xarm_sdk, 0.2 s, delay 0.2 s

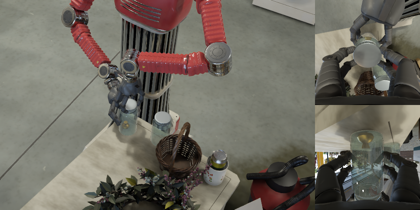R 417 172 824, 46 79 -40, -87 50 0, 68, tips 19 -42 146, 18 41 144, -18 42 146, -18 -44 147. L 421 178 919, 0 2 -100, -97 23 0, 53, tips 19 34 146, 18 -35 146, -18 -33 146, -18 32 145. Camera 1496 862 2237, -62 -32 -71, -54 84 9
right.set_servo_cartesian([416.9, 172.0, 824.0, 179.4, 66.5, -120.6])
right.set_gripper_position(456)
right.move_thumb(18.7, -42.3, 145.8)
right.move_index(18.4, 41.3, 144.1)
right.move_middle(-18.4, 42.3, 145.9)
right.move_ring(-18.4, -43.5, 146.6)
left.set_servo_cartesian([420.9, 178.0, 918.8, 179.9, 1.1, -103.3])
left.set_gripper_position(359)
left.move_thumb(19.3, 34.3, 145.8)
left.move_index(18.4, -34.9, 146.0)
left.move_middle(-18.4, -32.6, 146.0)
left.move_ring(-18.4, 31.7, 145.3)

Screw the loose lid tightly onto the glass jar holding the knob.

right.set_servo_cartesian([416.9, 171.6, 823.9, 179.4, 66.8, -120.5])
right.set_gripper_position(356)
right.move_thumb(18.4, -4.3, 135.6)
right.move_index(18.4, -9.6, 122.8)
right.move_middle(-18.4, -9.5, 128.1)
right.move_ring(-18.4, 9.5, 126.9)
left.set_servo_cartesian([423.1, 177.6, 916.5, 178.9, 0.8, -138.9])
left.set_gripper_position(259)
left.move_thumb(18.1, -1.2, 132.6)
left.move_index(18.4, 15.1, 123.0)
left.move_middle(-17.4, 16.5, 122.0)
left.move_ring(-18.4, -16.2, 122.3)
